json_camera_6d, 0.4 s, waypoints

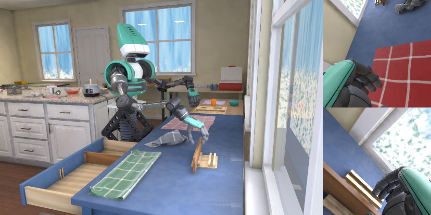R 176 167 1173, 8 99 11, 99 -6 -15, 32, tips 15 23 124, 20 70 125, 4 71 125, -12 71 121, -28 73 109. L 235 -16 1881, 3 98 21, -27 -19 94, 32, tips 15 -23 124, 21 -70 125, 4 -70 125, -13 -71 122, -28 -73 110. Base. Camera 1329, -3 -98 -20
{"right": {"position": [0.176, 0.167, 1.173], "rotation": [0.143, -0.118, 0.983, 0.987, -0.058, -0.150], "gripper": 0.032, "thumb": [0.015, 0.023, 0.124], "index": [0.020, 0.070, 0.125], "middle": [0.004, 0.071, 0.125], "ring": [-0.012, 0.071, 0.121], "little": [-0.028, 0.073, 0.109]}, "left": {"position": [0.235, -0.016, 1.881], "rotation": [-0.962, 0.082, -0.259, -0.271, -0.193, 0.943], "gripper": 0.032, "thumb": [0.015, -0.023, 0.124], "index": [0.021, -0.070, 0.125], "middle": [0.004, -0.070, 0.125], "ring": [-0.013, -0.071, 0.122], "little": [-0.028, -0.073, 0.110]}, "base": [0.000, 0.000, 0.000]}

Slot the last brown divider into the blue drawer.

{"right": {"position": [0.177, 0.209, 1.179], "rotation": [0.133, -0.110, 0.985, 0.988, -0.064, -0.141], "gripper": 0.032, "thumb": [0.015, 0.023, 0.124], "index": [0.020, 0.071, 0.125], "middle": [0.004, 0.071, 0.125], "ring": [-0.012, 0.072, 0.121], "little": [-0.028, 0.073, 0.109]}, "left": {"position": [0.235, -0.016, 1.881], "rotation": [-0.962, 0.082, -0.259, -0.271, -0.193, 0.943], "gripper": 0.033, "thumb": [0.015, -0.023, 0.124], "index": [0.022, -0.071, 0.125], "middle": [0.004, -0.070, 0.126], "ring": [-0.013, -0.071, 0.122], "little": [-0.028, -0.073, 0.110]}, "base": [0.000, 0.000, 0.000]}
